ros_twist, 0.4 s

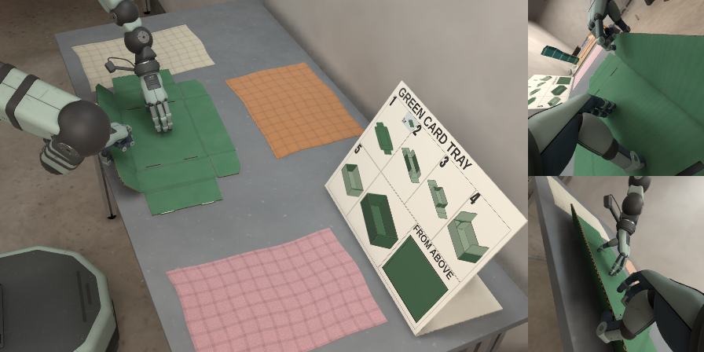R 364 -89 45, 23 17 -96, 76 58 29, 24, tips 14 14 90, 13 65 91, 6 36 62, -9 34 56. L 468 52 13, 2 -3 -100, -12 99 -3, 81, tips 13 10 102, 18 -89 104, 3 -90 105, -11 -90 102. Base. Camera 317 -1219 982, 25 69 -68, 95 -32 2

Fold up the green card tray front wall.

right_twist: {linear: {x: 0.001, y: -0.001, z: 0.000}, angular: {x: 0.00, y: 0.00, z: 0.00}}
right_gripper: {position: 0.024}
right_thumb: {thumb_x: 0.009, thumb_y: -0.005, thumb_z: 0.000}
right_index: {index_x: 0.000, index_y: 0.000, index_z: 0.000}
right_middle: {middle_x: 0.000, middle_y: 0.000, middle_z: 0.000}
right_ring: {ring_x: 0.000, ring_y: 0.000, ring_z: 0.000}
left_twist: {linear: {x: 0.000, y: 0.000, z: 0.000}, angular: {x: 0.00, y: 0.00, z: 0.00}}
left_gripper: {position: 0.072}
left_thumb: {thumb_x: -0.003, thumb_y: -0.002, thumb_z: -0.001}
left_index: {index_x: 0.000, index_y: 0.000, index_z: 0.000}
left_middle: {middle_x: 0.000, middle_y: 0.000, middle_z: 0.000}
left_ring: {ring_x: 0.000, ring_y: 0.000, ring_z: 0.000}
cmd_vel: {linear: {x: 0.000, y: 0.000}, angular: {z: 0.000}}
